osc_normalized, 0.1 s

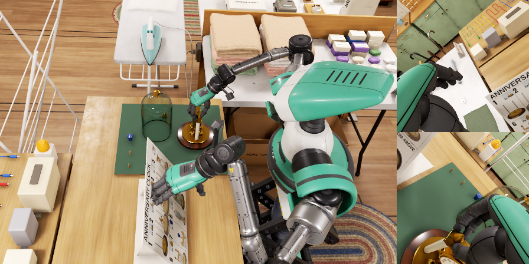R 339 -348 186, 0 0 -100, 96 27 0, 12, tips 13 32 124, 24 61 126, 5 57 125, -10 41 57, -22 41 51. L 436 239 492, 0 0 -100, -100 0 0, 96, tips 15 12 123, 21 -106 124, 4 -106 125, -13 -107 122, -28 -104 102. Base. Camera 473 802 1336, -8 -67 -73, -100 4 7

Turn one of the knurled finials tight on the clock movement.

[-0.003, 0.001, 0.001, 0.000, 0.000, 0.000, 0.72, 0.000, 0.000, 0.000, 0.000, 0.000, 0.000, 0.000, 0.009, 0.001, 0.000, 0.000, 0.000, 0.000, 0.000, 0.000, 0.000, 0.000, 0.000, 0.000, 0.000, 0.000, -1.00, 0.000, 0.000, 0.000, 0.000, 0.000, 0.000, 0.000, 0.000, 0.000, 0.000, 0.000, 0.000, 0.000, 0.000, 0.000, 0.000, 0.000, 0.000]
